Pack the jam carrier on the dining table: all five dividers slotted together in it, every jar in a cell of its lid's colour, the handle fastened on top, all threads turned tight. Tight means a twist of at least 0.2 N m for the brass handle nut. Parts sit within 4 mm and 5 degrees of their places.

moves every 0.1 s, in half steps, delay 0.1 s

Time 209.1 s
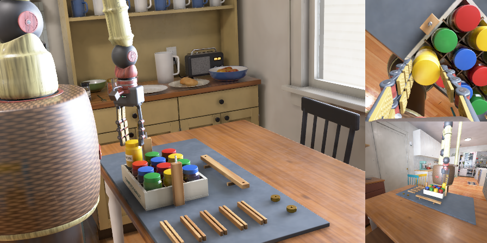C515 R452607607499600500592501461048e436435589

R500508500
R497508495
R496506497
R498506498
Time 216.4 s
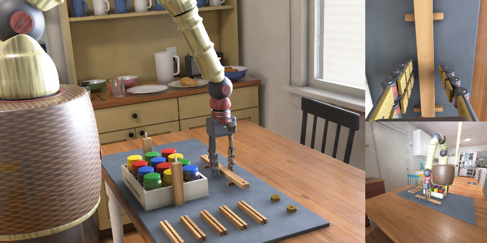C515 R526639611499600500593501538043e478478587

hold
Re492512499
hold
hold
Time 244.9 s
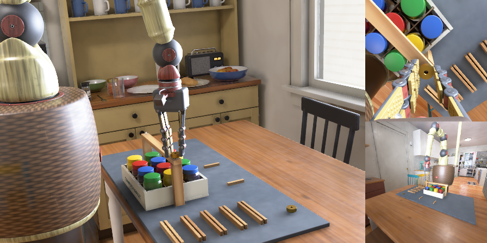C515 R489602558501600500592499460024e454433553

R496498497500618500500
R496498497500616500500
R496498497500616500500
R496498497500616502500
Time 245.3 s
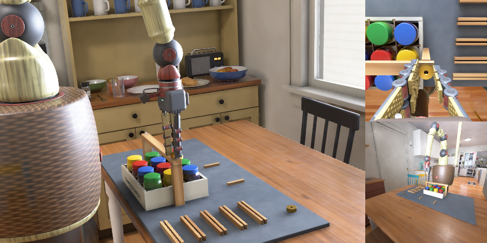C515 R489602558501600500532500405024e454433553

R496498499500618502500
R496498499500618500500
R496498499500616500500
R496498499500616500500
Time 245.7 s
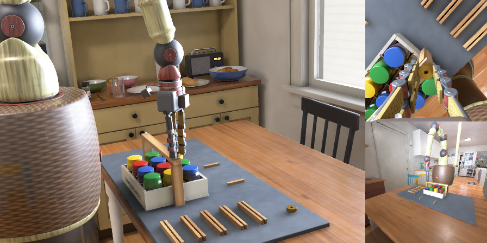C515 R489602557500600500451500413024e454433553

R496498499500616500500
R496498499500618500500
R496498501500618500500
R498498502500616500500
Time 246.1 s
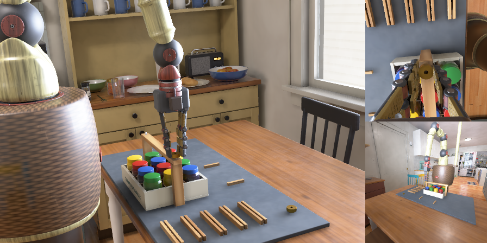C515 R489602557500600500403500477024e454433553

R498498502500616500500
R498498502500618500500
R498498502500618500511
R498498500500616500500
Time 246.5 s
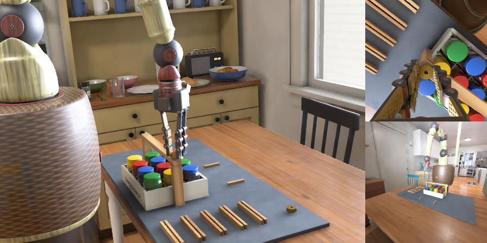C515 R489602557500600500418500557024e454433553

R500498500500608500500
R500498500500570500500
R500498500500528500500
hold
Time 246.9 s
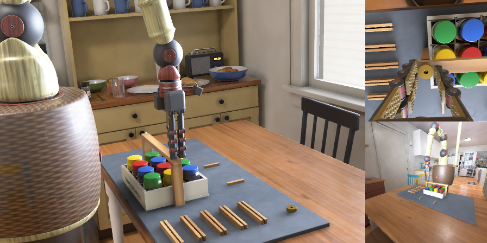C515 R489602558500600500466500594034e455433553

hold
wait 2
R498496498500454500500
R498496498502408500500
R498496498502386500500
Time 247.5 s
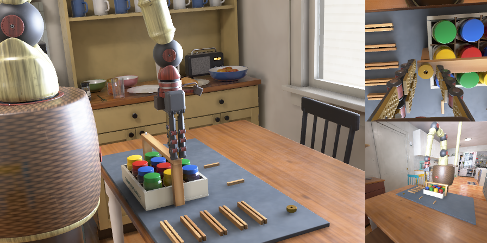C515 R489602558500600500456500590035e455433553

R498498498500384500500
R498498500500382500500
R498498500500382500500
R498496498502384500500
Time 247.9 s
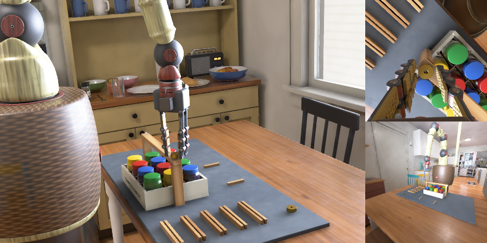C515 R489602558499600500404499529035e455434553

R498496498502384498500
R498496498500384498500
R498498498500384500500
R498498498500384500500
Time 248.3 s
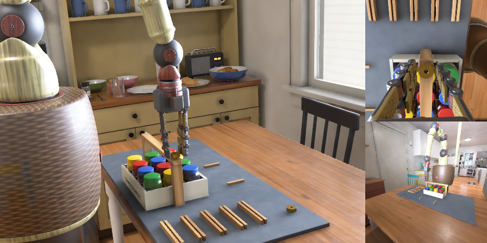C515 R489602558500600500414500449035e454433553

R498498498500384500500
R498498498500382500500
R498496498500382500500
R498496498500384500500
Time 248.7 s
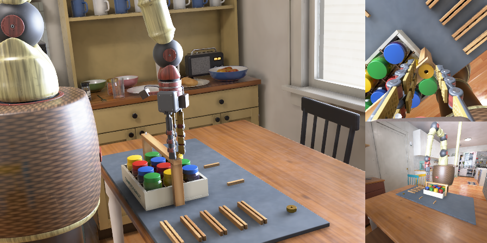C515 R489602558500600500480500402035e455433553

R498496498500384500500
R498498500500384500500
R498498500502382500500
R498498498502382500500
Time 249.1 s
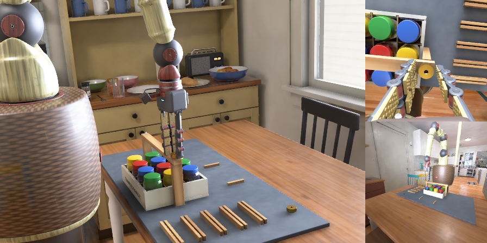C515 R489602558500600499559499420035e455433553

R498498498500384500500
R498498498500384498500
R498496500500384498500
R496496497500384500500
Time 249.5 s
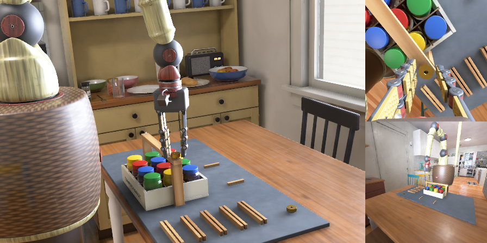C515 R489602558500600500599500490035e455433553

R498496498500382500500
R498498498500382500500
R498498498500384500478
R498498500500384500500
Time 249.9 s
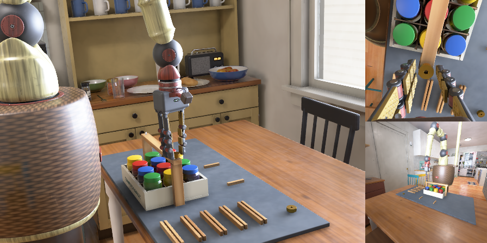C515 R489602558500600500574500567035e455433553

R498496500502392500500
R498496498502430500500
R498496498500472500500
hold
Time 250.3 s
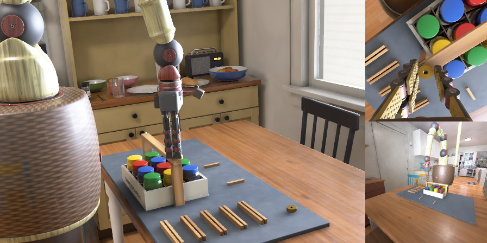C515 R489602558500600500513500599025e455433553

hold
hold
hold
R498498500500546498500
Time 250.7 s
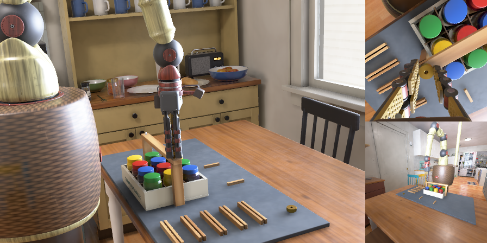C515 R489602558500600500511500599024e455433553

R498498500500592498500
R498498500500616500500
R498498498500616500500
R498498498500616500500
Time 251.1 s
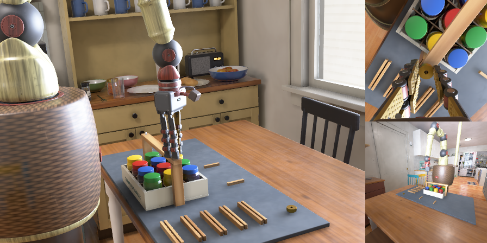C515 R489602558500600500559500581024e455433553

R498498498500616500500
R498498498500616500500
R498498498500616500500
R498498498500618500500
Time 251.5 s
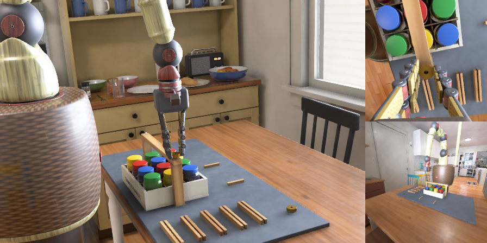C515 R489602558500600500599500512024e455433553

R498498498500618500500
R498498498500616500500
R496498497500616500500
R496498497500618500500
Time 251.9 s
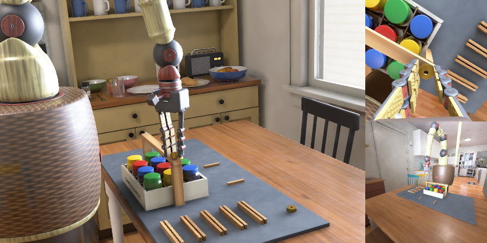C515 R489602558500600500576500434024e455433553

R496498497500618500500
R496498497500616500500
R496498499500616500500
R496498499500616500500
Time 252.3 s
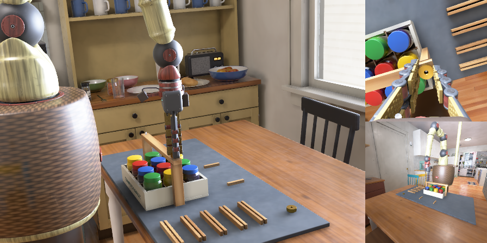C515 R489602558500600500502500400024e455433553

R496498499500616500500
R496498499500618500500
R496498499500618500500
R496498499500616500500
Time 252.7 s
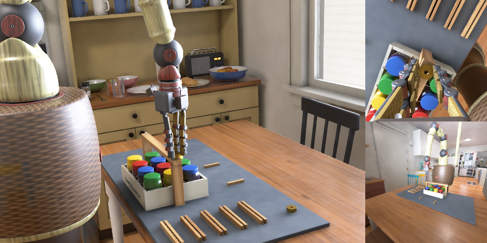C515 R489602557500600500428500431024e455433553

R496498499500616500500
R498498500500616500500
R498498500500618500500
R498498500500618500500
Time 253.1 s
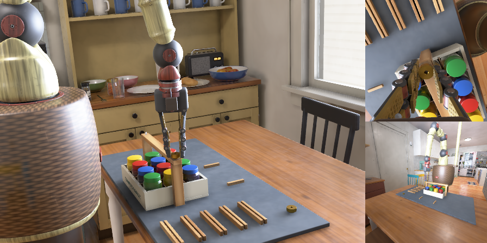C515 R489602557500600500400500507024e455433553

R498498500500616500511
R498498500502616500500
R498498500502610500500
R498498500500570500500
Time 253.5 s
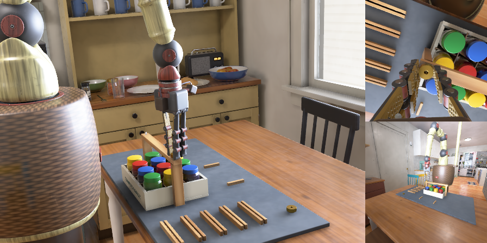C515 R489602557500600500438500578025e455433553

R498496500500528500500
hold
hold
hold
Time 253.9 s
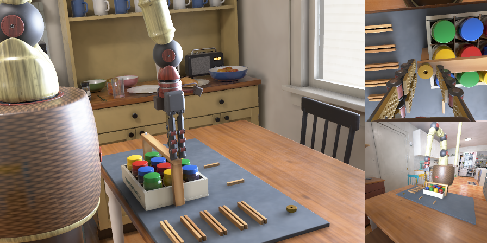C515 R489602558500600501466499594035e456433553

hold
R500498498500454500500
R500498498500408500500
R498498498500384500500
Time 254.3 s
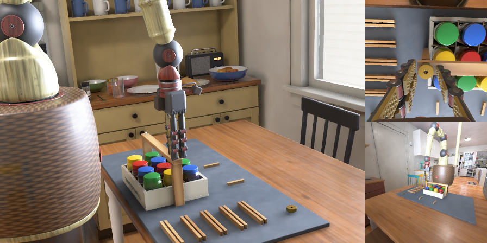C515 R489602558500600501447499585035e456433553

R496496499500384500500
R498496500500384500500
R498496498500384500500
R498498498500384500500
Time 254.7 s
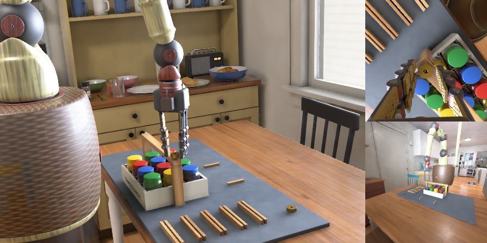C515 R489602558500600500402500518035e455433553

R498498498502384500500
R498498498502384500500
R498496498500384500500
R498496498500384498500
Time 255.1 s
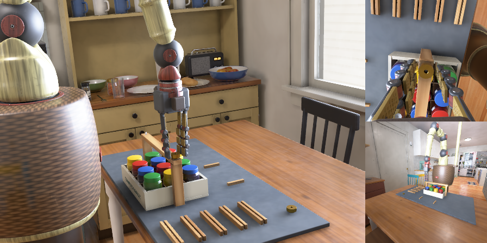C515 R489602558499600500420500440035e455433553

R498498498500384500500
R498498498500386500500
R498498498500384500500
R498496498502384500500
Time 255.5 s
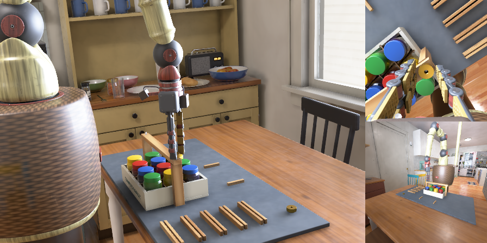C515 R489602558500600499490499401035e455433553

R498496498500384500500
R498498498500384500500
R498498500500384500500
R498498500502384500500
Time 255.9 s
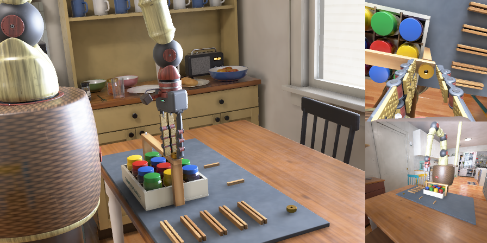C515 R489602558500600500567500425035e456433553

R498496498500384500500
R498498498500384498500
R498496498500384498500
R498498498500384500500
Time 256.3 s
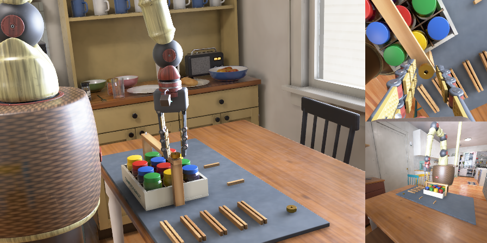C515 R489602558501600500600499499035e456433553

R498496498500384500500
R498498500502384500500
R498498500502384500478
R498498498500384500500
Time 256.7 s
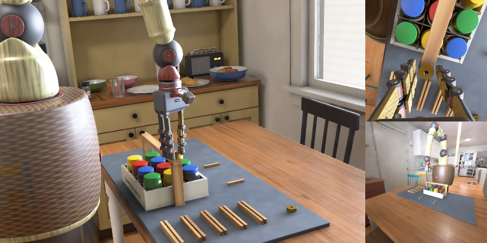C515 R489602558500600501569500573035e456433553

R498496498500392498500
R498496500500430500500
R498498500500472500500
hold
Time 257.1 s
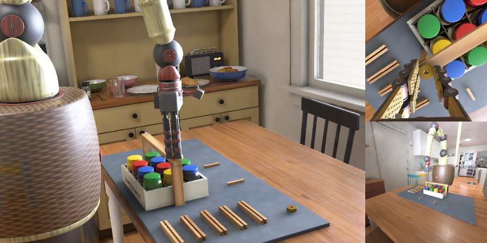C515 R489602558500600500513500599025e456433553

hold
hold
hold
R500498498500548500500
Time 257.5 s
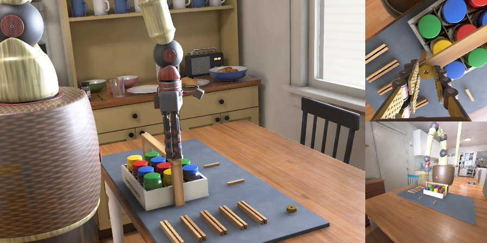C515 R489602558500600500513500599024e456433553

R500498498500594500500
R500498498500616500500
R498498498500616500500
R498498498500618500500
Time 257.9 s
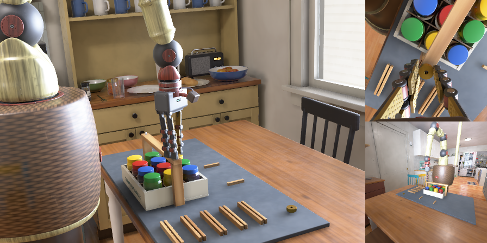C515 R489602558500600500568500574024e456433553

R498498498500618500500
R498498498500618500500
R498498498500616500500
R498498498500616500500
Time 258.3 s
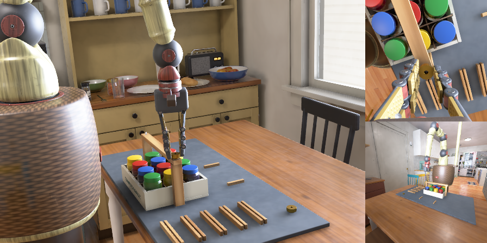C515 R489602558500600500600500499024e456433553

R498498498500616500500
R498498498500616500500
R496498497500616502500
R496498497500616502500
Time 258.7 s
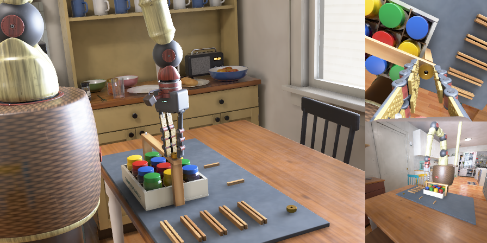C515 R489602558501600500567500426024e457433553

R496498497500616502500
R496498497500616500500
R496498499500616500500
R496498499500618500500
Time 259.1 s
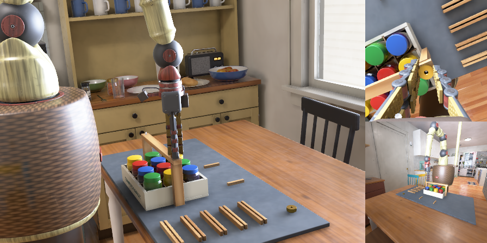C515 R489602558500600500491500400024e457433553

R496498499500618502500
R496498499500616502500
R496498499500616500500
R496498499500616500500
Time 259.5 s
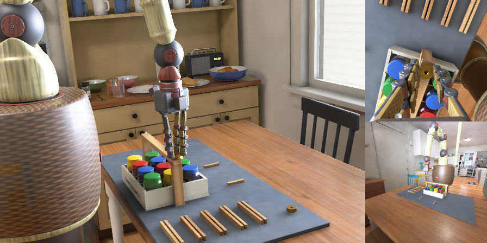C515 R489602557500600500420500440024e457433553

R496498499500616502500
R498498502500616502500
R498498502500616500500
R498498502500616500500
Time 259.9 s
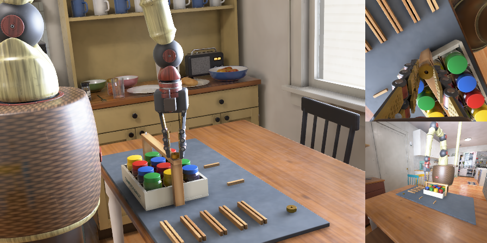C515 R489602557500600500402500518024e458433553

R498498502500616500511
R498498500500616500500
R498498500500608500500
R500498500500570500500
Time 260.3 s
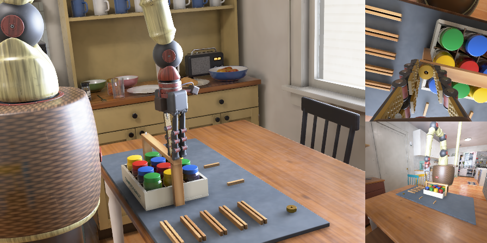C515 R489602557500600500447500585024e458433553

R500498500500528500500
hold
hold
R500496500500500500500
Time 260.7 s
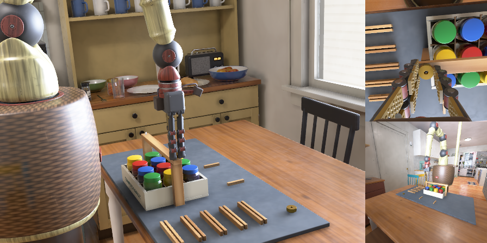C515 R489602558500600500466500594026e458433553

hold
hold
R496498497
hold
hold
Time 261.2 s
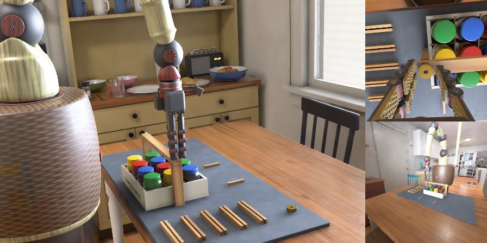C515 R489602558500600500466500594035e458433554

R498496498500456500500
R498496498500412500500
R498498500502390500500
R498498500502388500500
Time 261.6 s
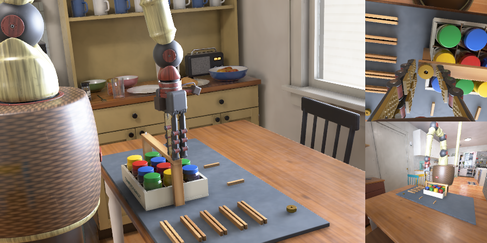C515 R489602558500600500440500580035e458433554

R498498498500388500500
R498496498500388500500
R498496498500388500500
R500496498502388500500
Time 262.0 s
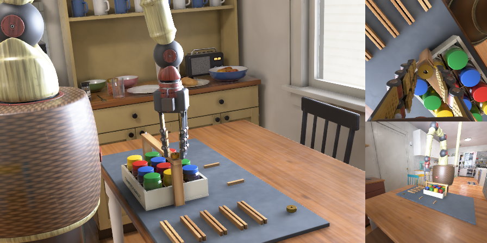C515 R488602558499600500401499513035e458433554

R498498498502388500500
R498498498500388500500
R498498498500388498500
R498496500500388498500
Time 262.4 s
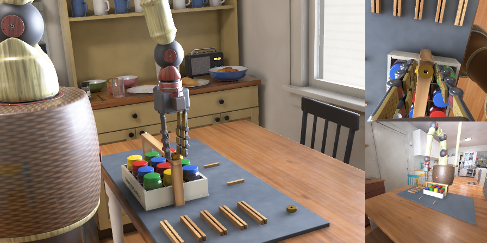C515 R489602558499600500422499438035e458433554

R498496498500388500500
R498498498500388500500
R498498498500390500500
R498498498500390500500
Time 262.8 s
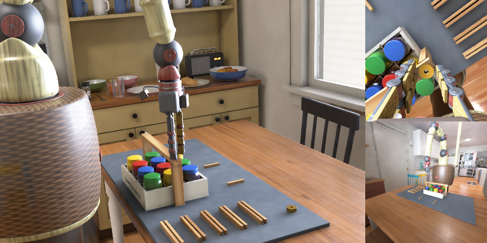C515 R489602558500600499490500400035e458433554

R498496498500388500500
R498498498500388500478
R498498498500388500500
R498498500500396500500
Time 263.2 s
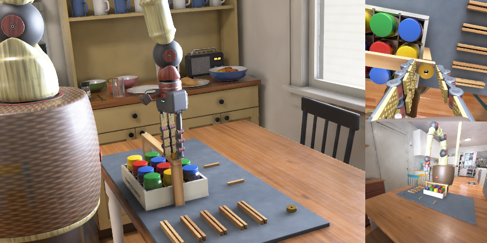C515 R489602558500600500564499423035e458432554

R498496500500432500500
hold
hold
R496498497502500500500
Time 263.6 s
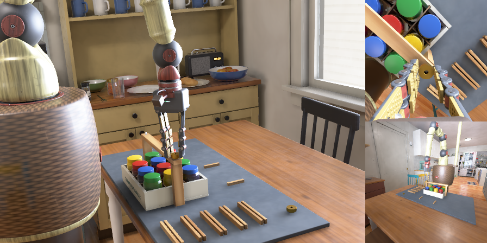C515 R489602558501600500593499464025e459432554

hold
R498498498500500500500
hold
hold
